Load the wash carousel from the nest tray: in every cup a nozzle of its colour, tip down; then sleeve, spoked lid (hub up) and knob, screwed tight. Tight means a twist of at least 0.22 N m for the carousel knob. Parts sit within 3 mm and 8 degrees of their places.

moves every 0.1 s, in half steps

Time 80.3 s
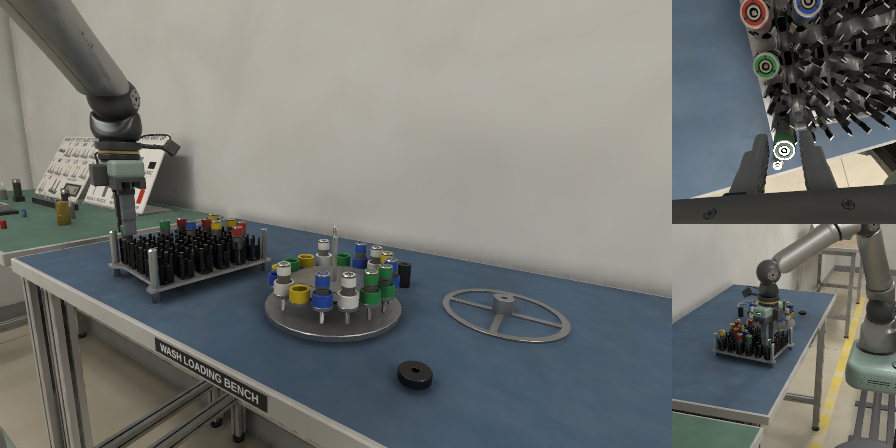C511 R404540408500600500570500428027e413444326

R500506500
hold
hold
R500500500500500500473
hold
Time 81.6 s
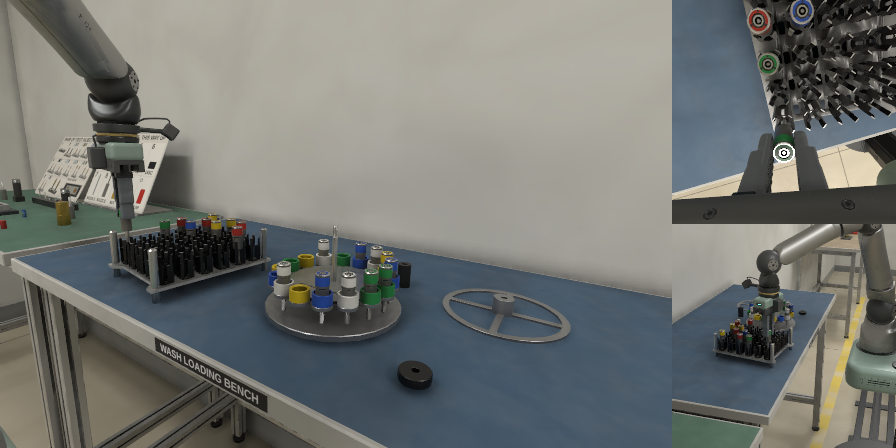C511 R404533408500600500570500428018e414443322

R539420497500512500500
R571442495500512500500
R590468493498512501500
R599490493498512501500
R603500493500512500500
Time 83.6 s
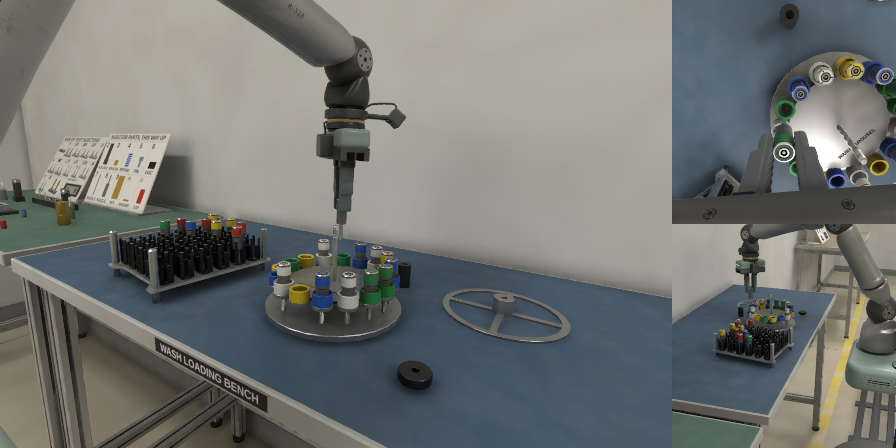C511 R503526400499600500528500404018e442447337

R502524499
hold
R500500500
hold
R500502500
R500516500
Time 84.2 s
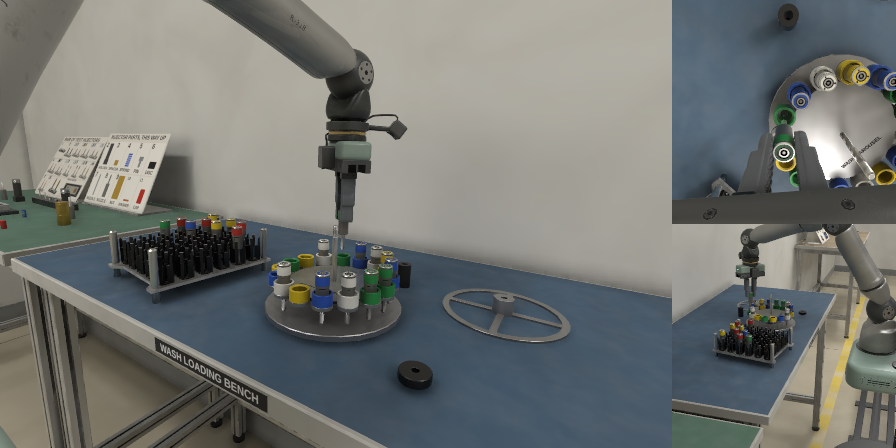C511 R503530400500600500528501404018e442448337

R498534501
R500542500
R500542500
R499536498
R500528500e496508515
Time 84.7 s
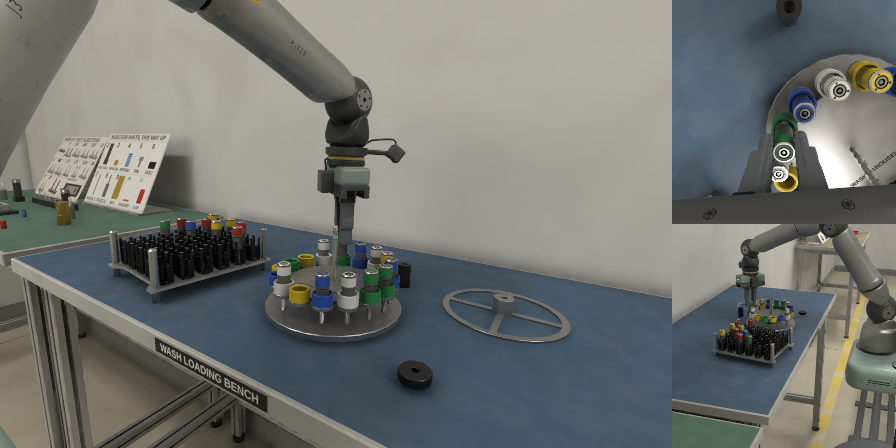C511 R503540400500600500528500404018e443450340

R498520501
R498510501500500500510
R500502500500500500509
hold
R500500500
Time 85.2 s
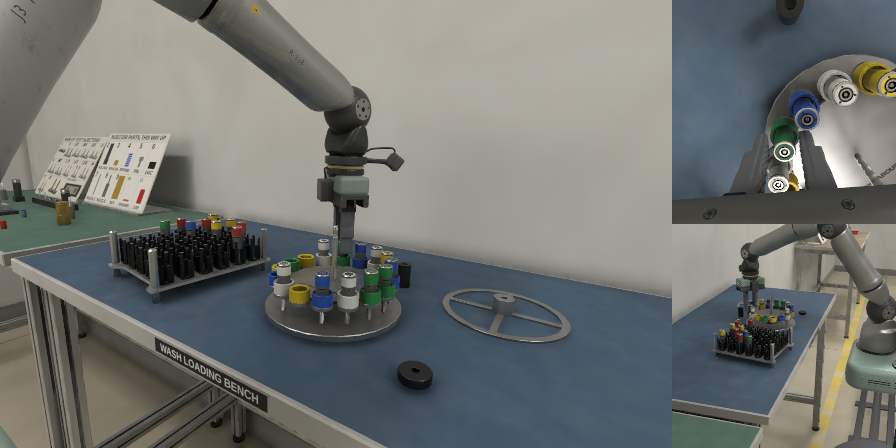C511 R503543400500600500528500404027e442451342

hold
hold
R500474500
R496448502500496500500
R477438507500484500500
R455446512500470500500
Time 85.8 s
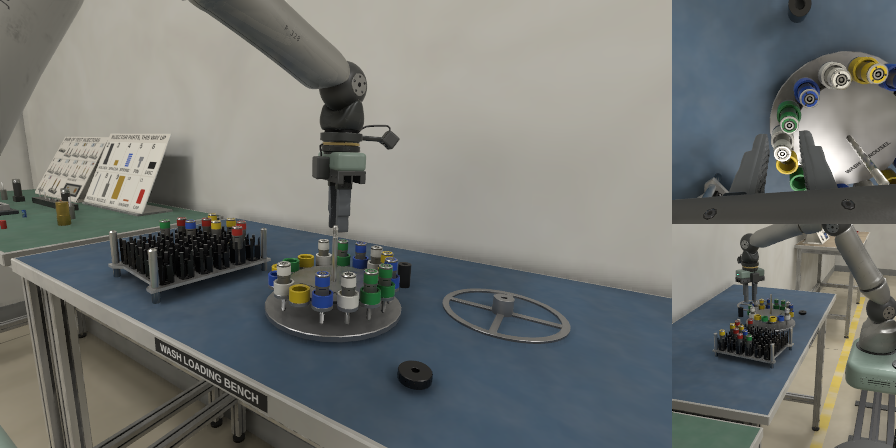C511 R499532402500600500537500407027e441448338

R437464517500464500500
R428486521500464500500
R426498522498464501500
R430498520498464501500
R430500520500464500500
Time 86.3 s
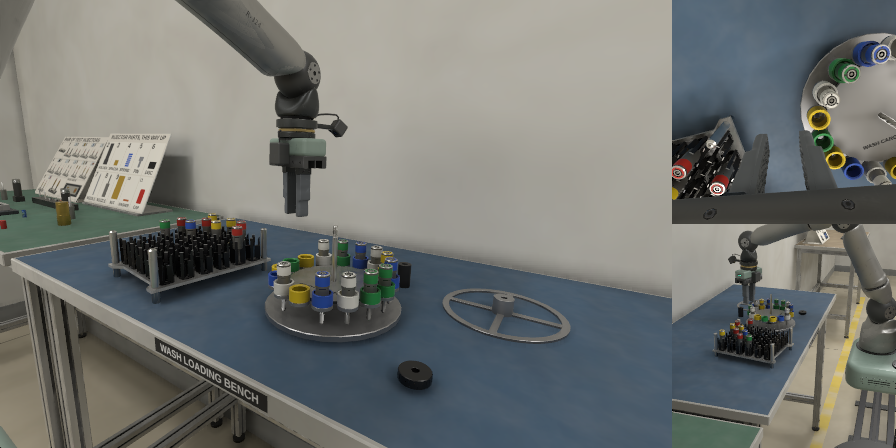C511 R480529407500600500567500425027e436445333

R430500520500462500500
R432500521500464500500
R434500520500464500500
R432500519500464500500
R432500519500464500500
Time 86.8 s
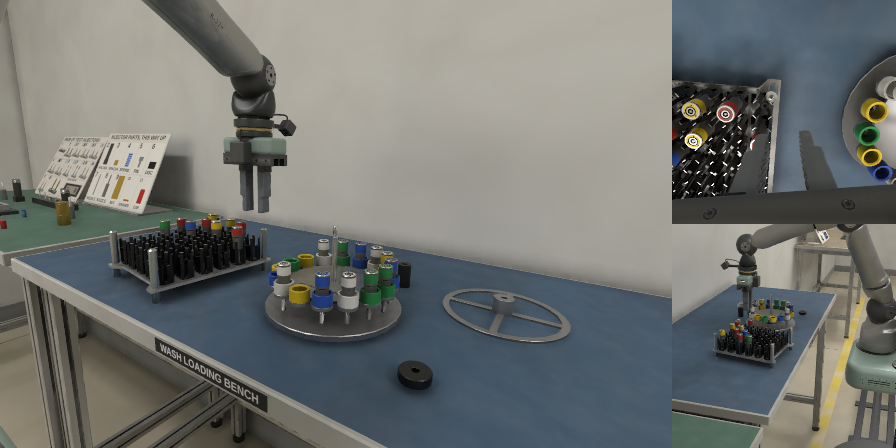C511 R461529413500600500589500454027e431444331

R432500519500464500500e479504503
R432500521501464502500
R428500521501464502500
R428502521500464500500
R424502521500464500500
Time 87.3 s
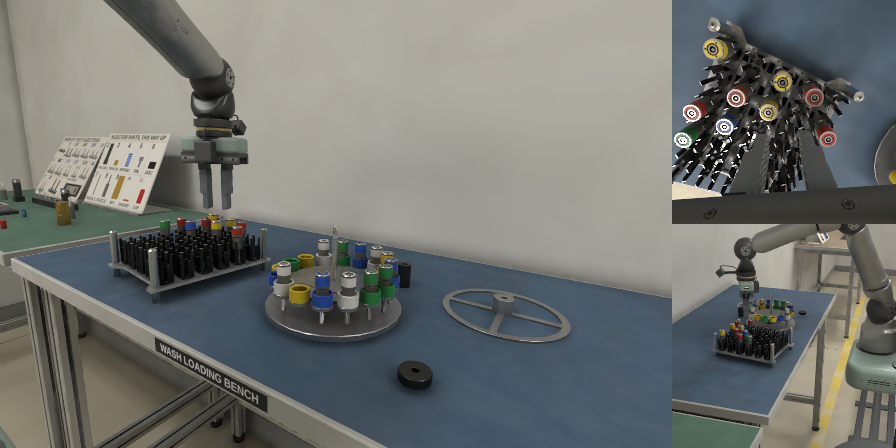C511 R441529418500600500599500487027e426445332

R423506523500466500500
R435514517500474500500
R453522513500484500500
R477514507500492500500
hold
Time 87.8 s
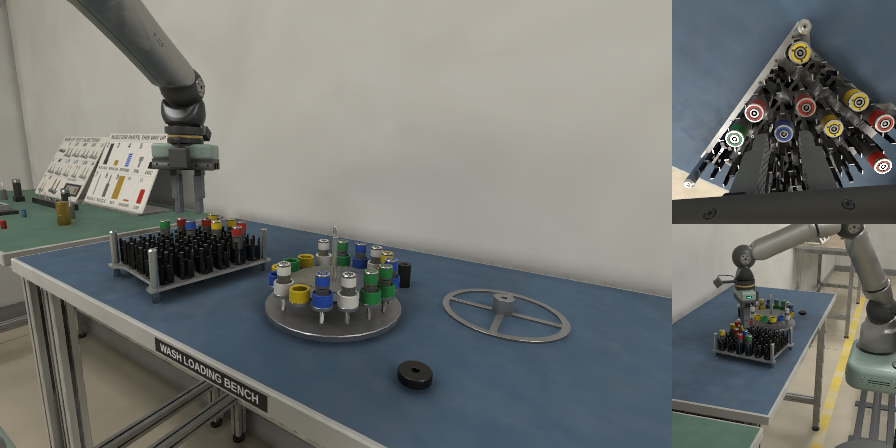C511 R427532422501600500600499506027e422447336

R500500500
hold
R500502500
R500516500
R500530500
R500534500
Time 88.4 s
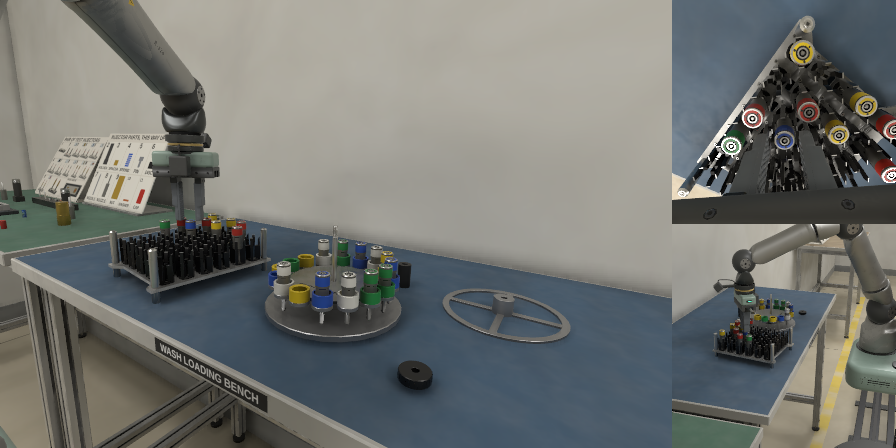C511 R427537422500600500600500505027e422448337

R500528500
R500520500
R500512500
hold
hold
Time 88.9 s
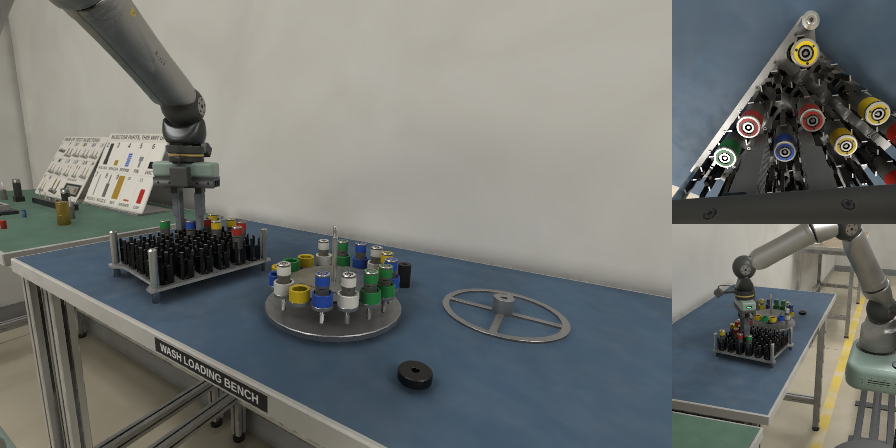C511 R427541422500600500600500505027e422449338

R500500500500500500473
hold
hold
hold
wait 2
R500472500
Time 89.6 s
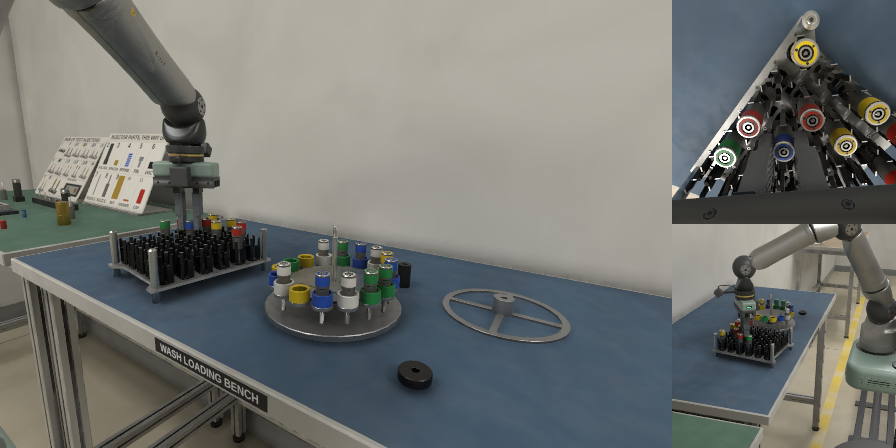C511 R427540422500600500600500505018e422449338

R502442499
R505416496e501484475
R513406490
R534422469
R559446448
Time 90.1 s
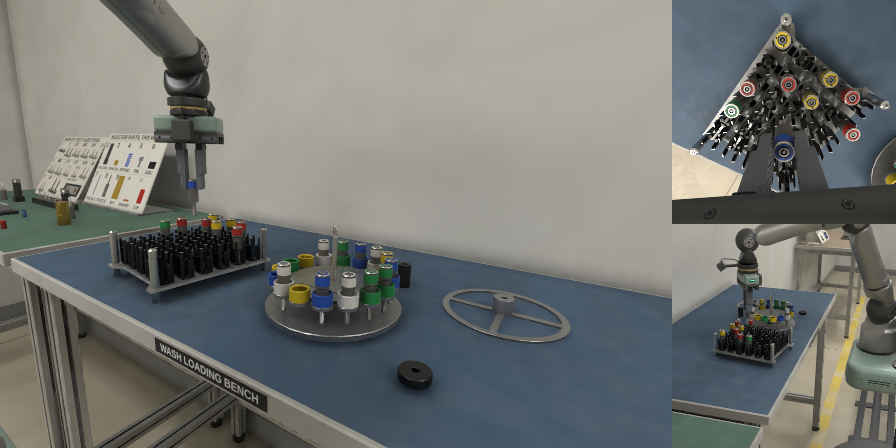C511 R431520419500600500600500505018e424444330

R572472433
R577492428
R579500427
R580500427
R579500427
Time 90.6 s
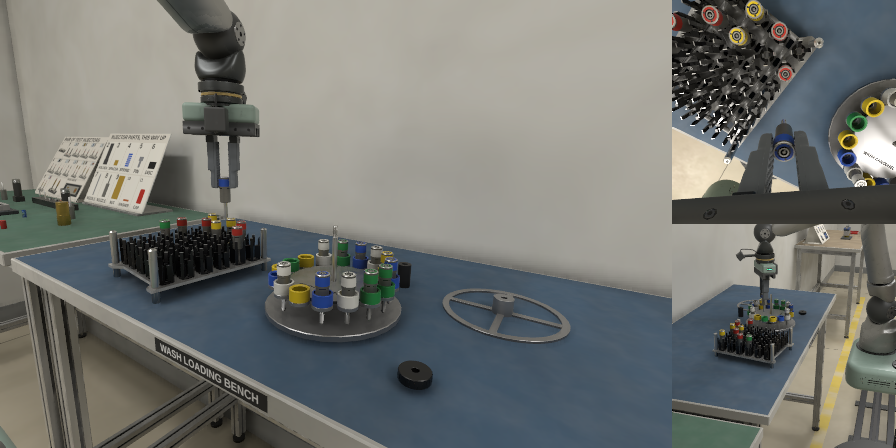C511 R455517397500600500600500505018e433437313

R579500427
R579500427
R577506428
R571528435
R558548446
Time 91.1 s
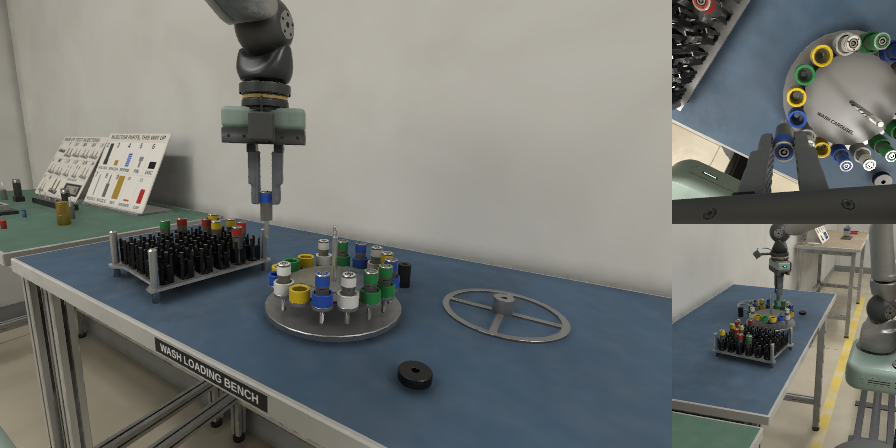C511 R474520379500600500600500505018e438434300

R536554468
R514546487500500500500
R504526498
R500508500
hold
hold
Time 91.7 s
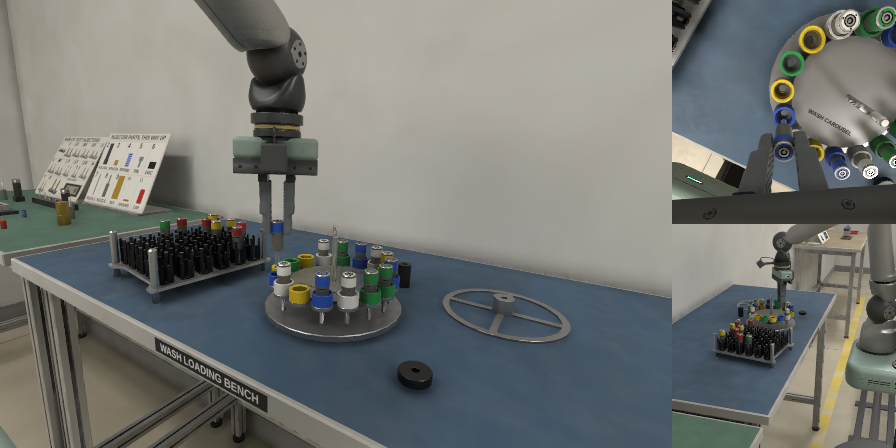C511 R479530374500600500600500505018e439434302

R500516500
R500534500
R501542502
R500542500
R500536500
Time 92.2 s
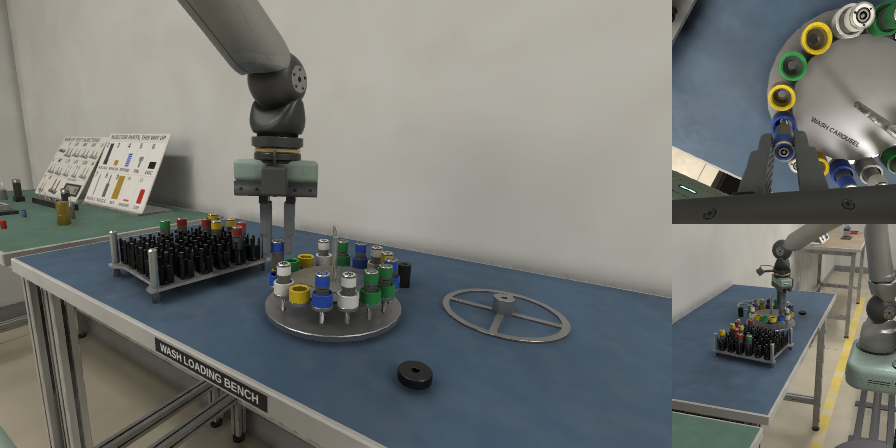C511 R479538375500600500600500505018e439435306

R500530500
R500518500
R500510500500500500510
R499504498500500500509
hold
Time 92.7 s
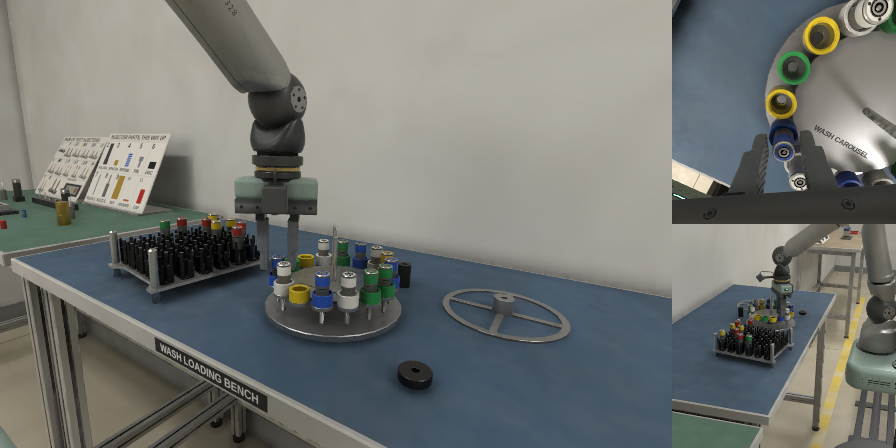C511 R479543375500600500600500505028e439436309

hold
hold
hold
R500476500
R497450504
R479438517
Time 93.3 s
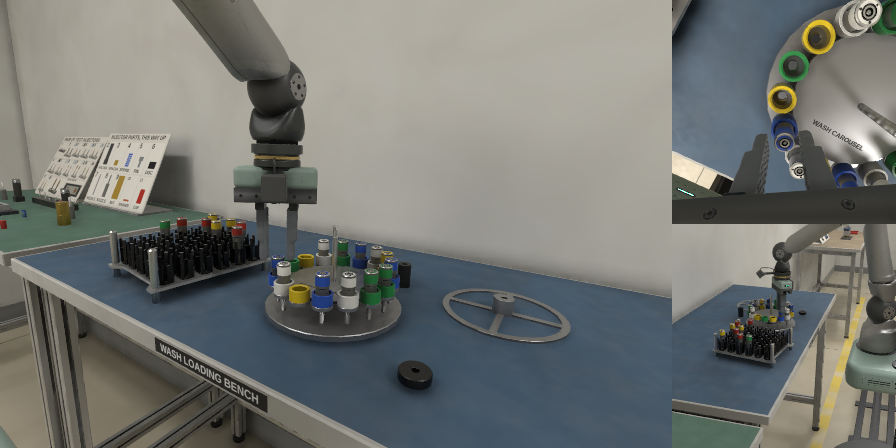C511 R479537375500600500600500505027e439435306

R455442532
R435462546
R425484556
R420498560500498500500e477508535
R419500558
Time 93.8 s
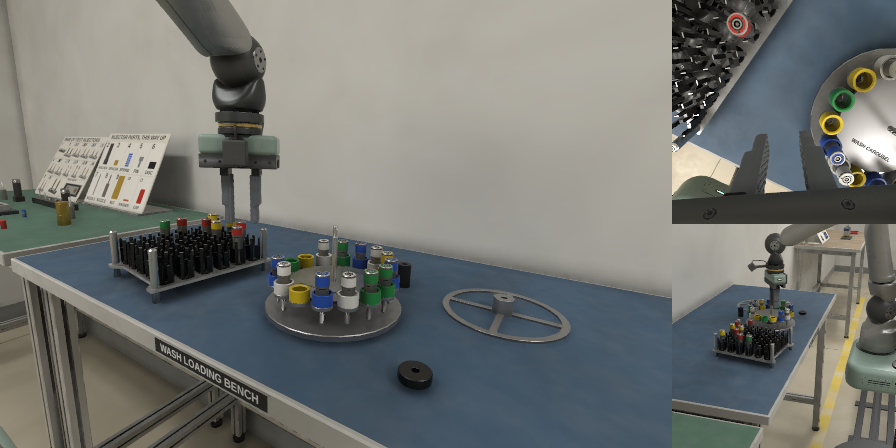C511 R461529388500600500600500506027e435436308

R417500559
R422502559
R420502560
R417500559
R419500558500498500500
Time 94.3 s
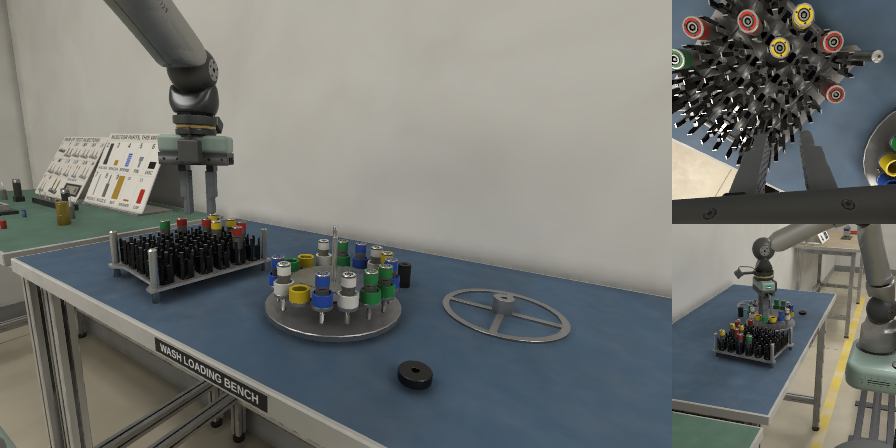C511 R438529404500600500600500506027e428439320

R422500559
R420502560
R422506555
R441516543e470524539
R463522529e475518527
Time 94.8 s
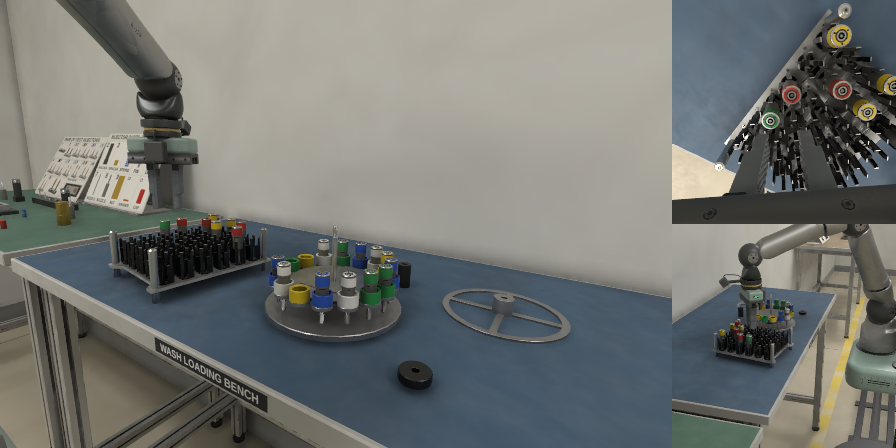C511 R417530420501600500600499507027e419446333

R482514513
hold
hold
hold
hold
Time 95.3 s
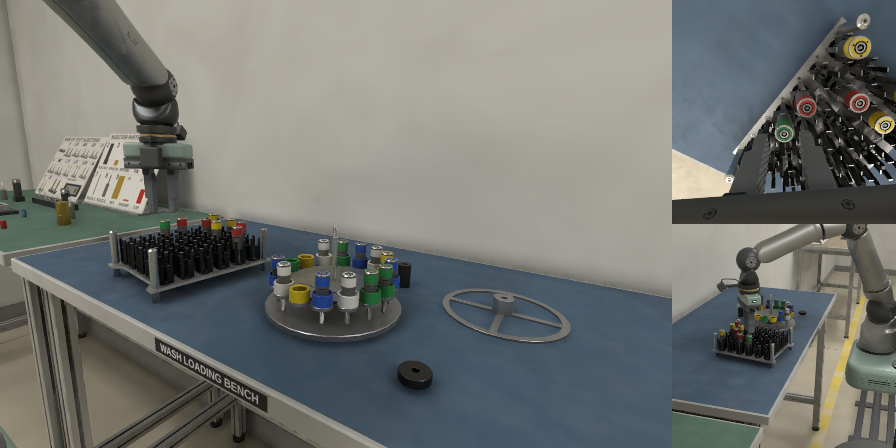C511 R415532421500600500600500507027e418447335

R500516500
R500532500
R500534500
R500528500
R500520500
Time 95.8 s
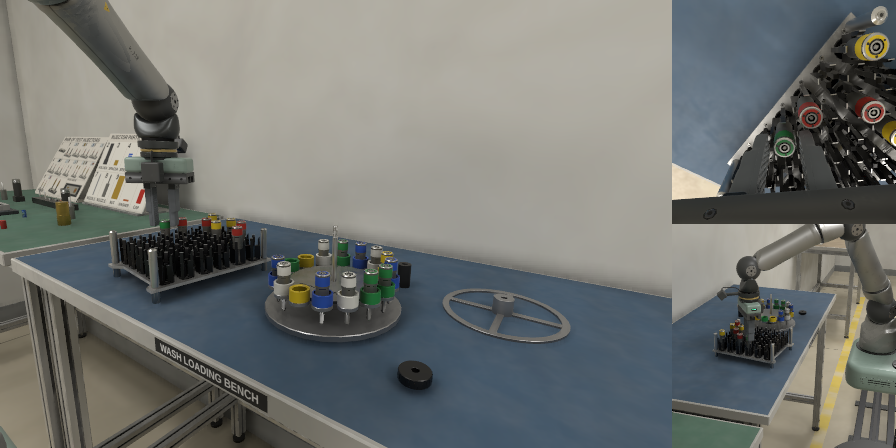C511 R415540421500600500600500507027e417449336

R500512500
hold
R500502500
R500500500501498502473
R500500500
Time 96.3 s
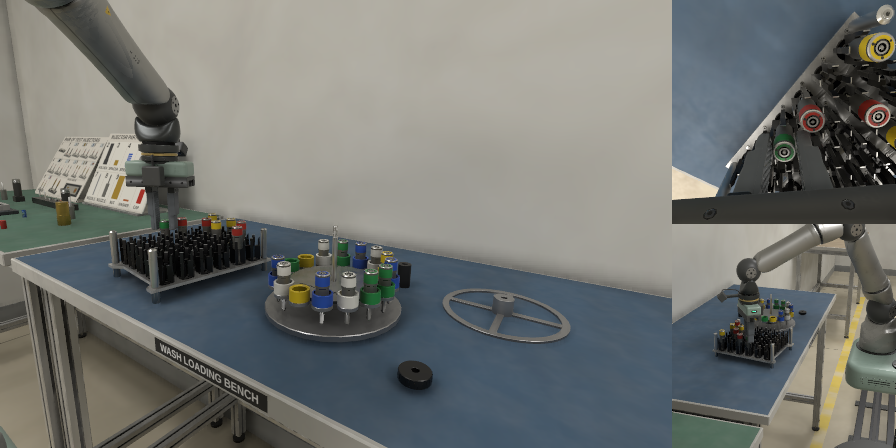C511 R415541421500600500600500508018e418449337

R500500500500500500500
hold
hold
hold
R500476500
R500448500
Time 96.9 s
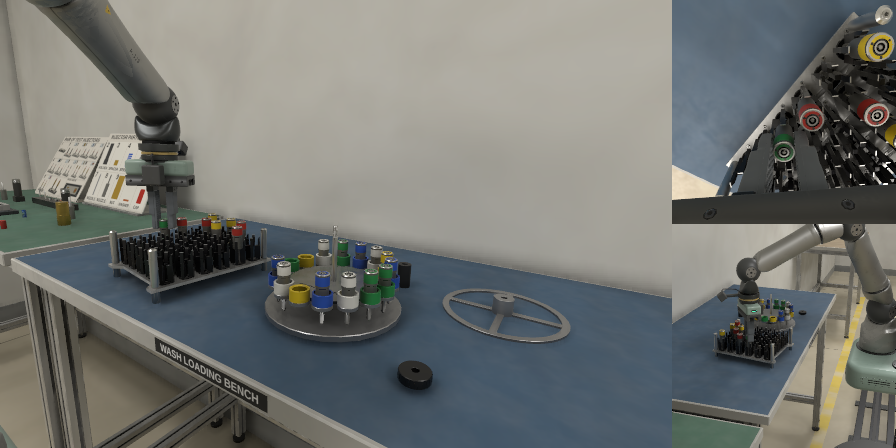C511 R415539421500600500600500508018e418448336

R504424498
R510412498
R533418485
R558438473
R579466465
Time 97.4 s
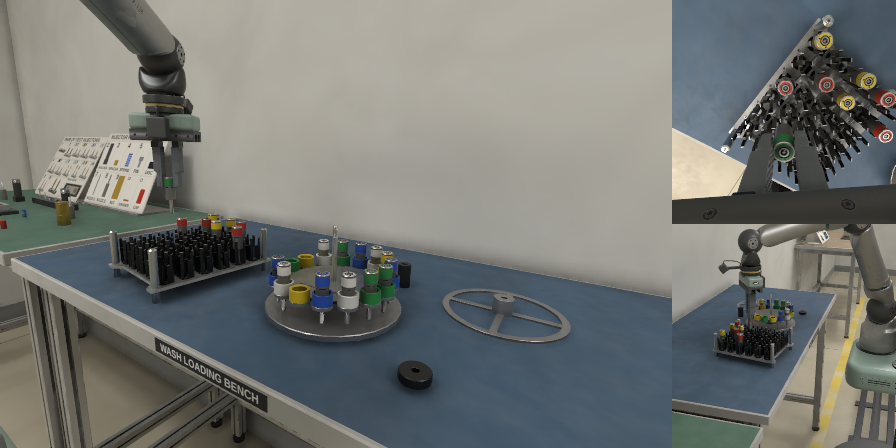C511 R422518418500600501600500508018e423443329

R588488461
R591498459
R590500457
R591500459
R591500459e518492476
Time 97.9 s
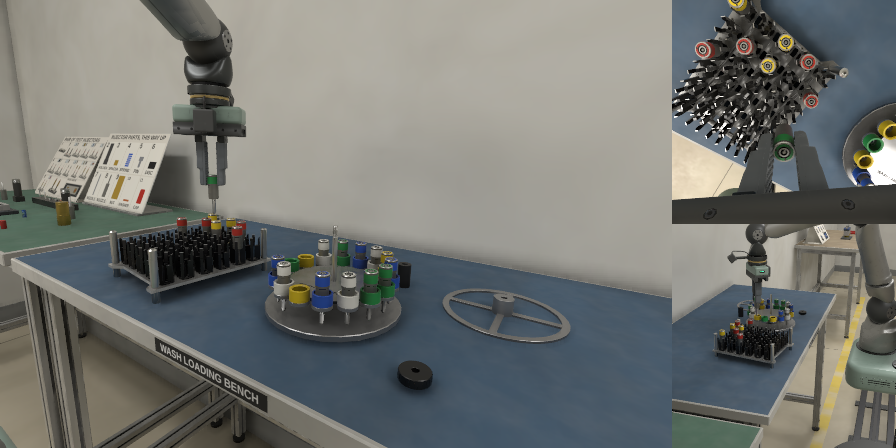C511 R447517406500600500600500508018e431439319

R590500457
R589500458
R591502459
R588508461
R577530466
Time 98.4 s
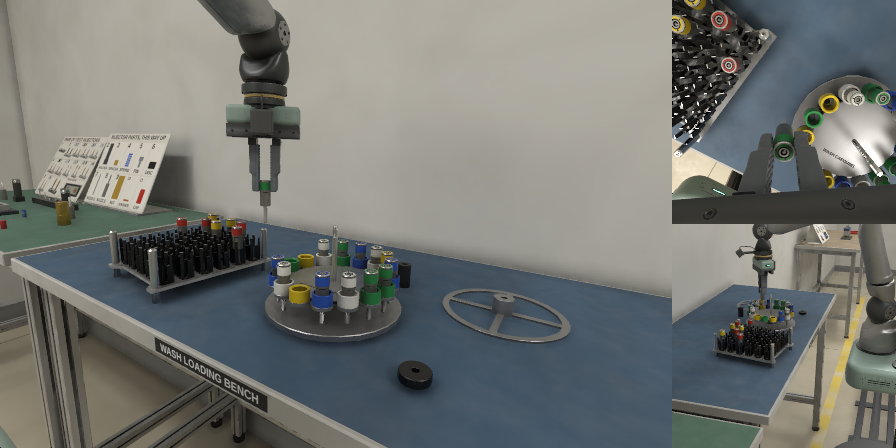C511 R473518395500600500600500508018e437437314

R562552473
R536554483
R513542494
R502522499
R500508500
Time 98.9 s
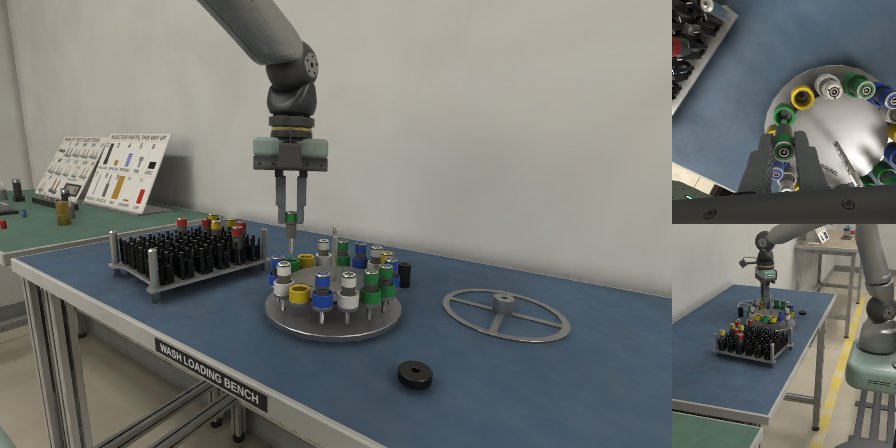C511 R482529391500600500600500508018e439438318

hold
hold
R500516500
R500534500
R500542500
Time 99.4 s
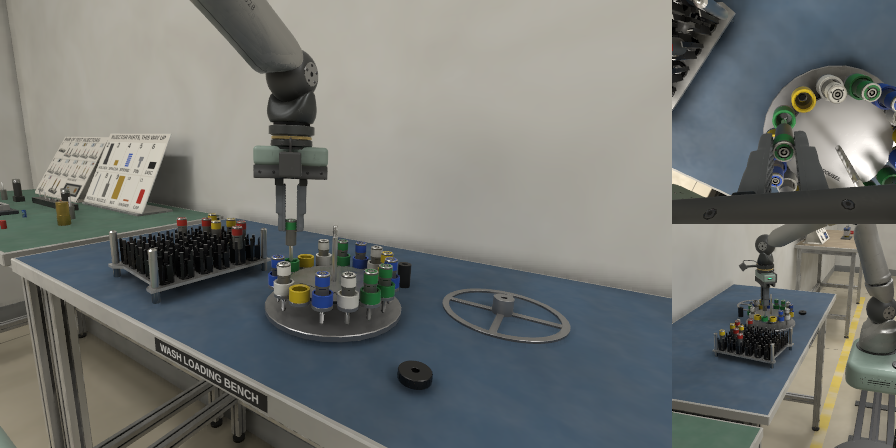C511 R482533391500600500600500508018e439439319

R500542500
R500536500
R500528500
R500518500
R500510500500500500510
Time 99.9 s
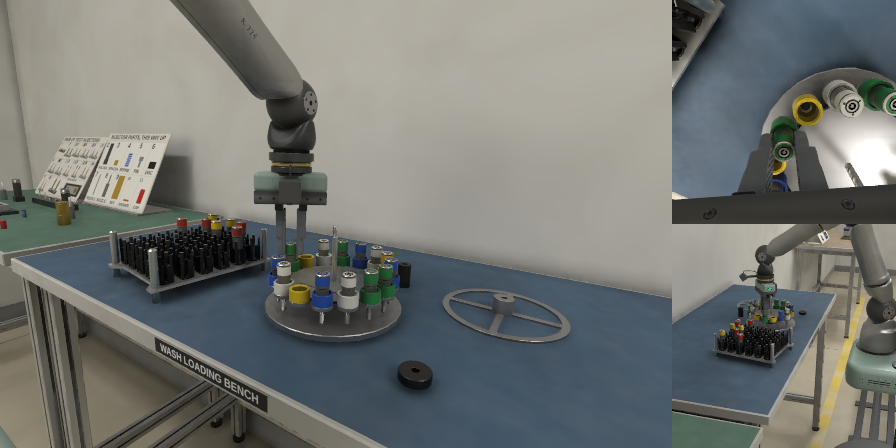C511 R482542391500600500600500508018e439440323

R500504500500500500509
R500500500
hold
hold
hold
R500478500
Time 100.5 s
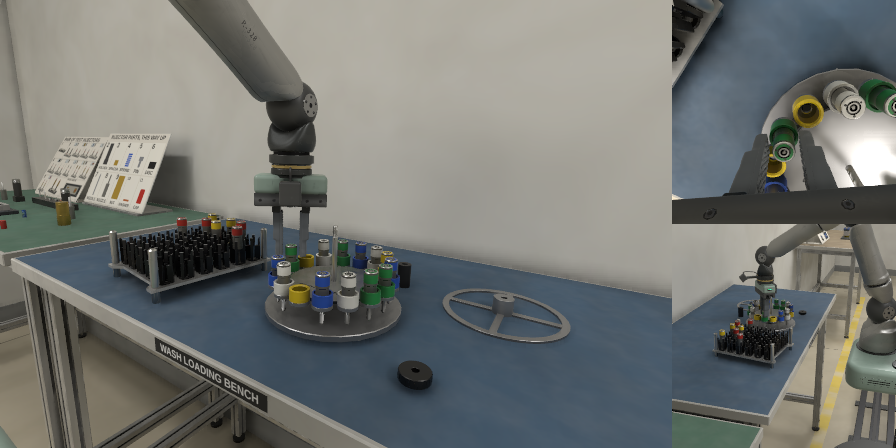C511 R482542391500600500600500508027e439441323

R496454502
R482440513
R463440529
R444460544e477502508
R431484555500498500500
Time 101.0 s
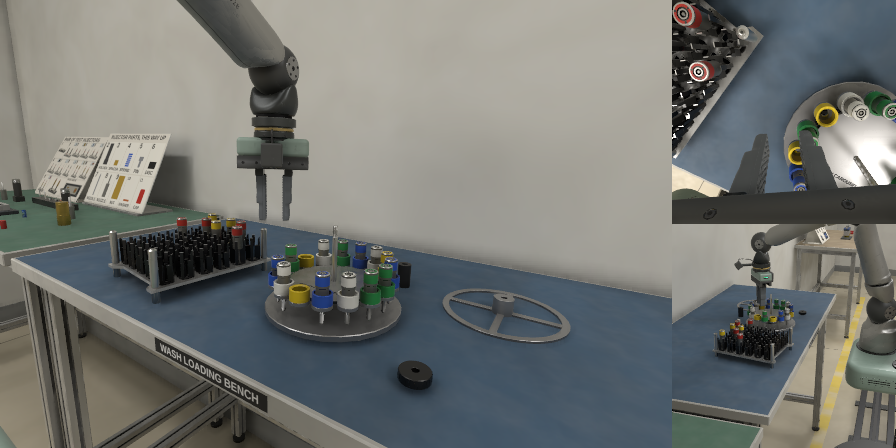C511 R472529398500600500600500508027e436439320

R424498560
R425500557500498500500
R424500558
R424500560
R424504558
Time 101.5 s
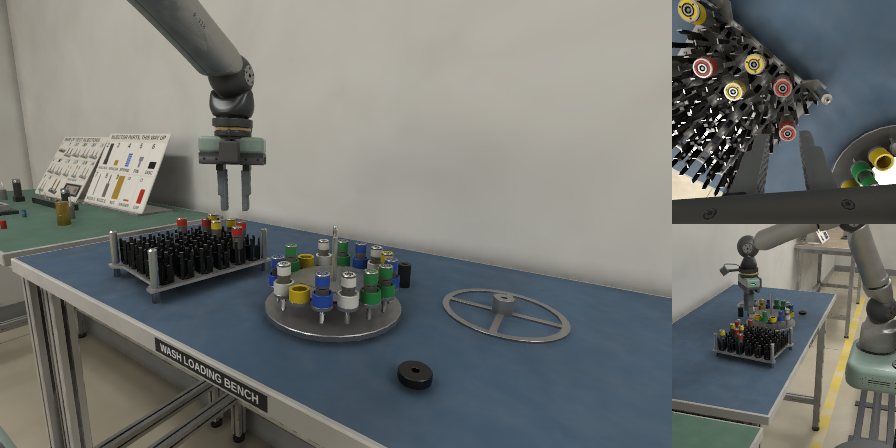C511 R453529413500600500600500509027e430443330

R428508554500498500500
R446514541
R468520526
R484514512
hold
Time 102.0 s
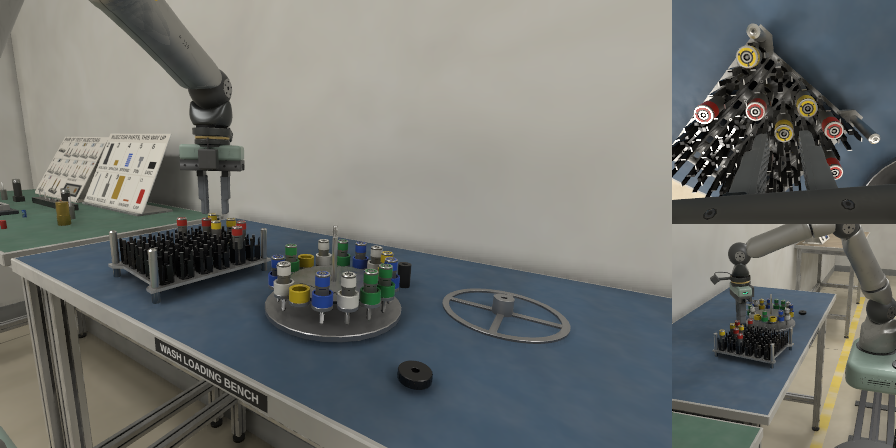C511 R440532423500600500599500510027e426448337

hold
hold
R501516502
R501530502
R500534500
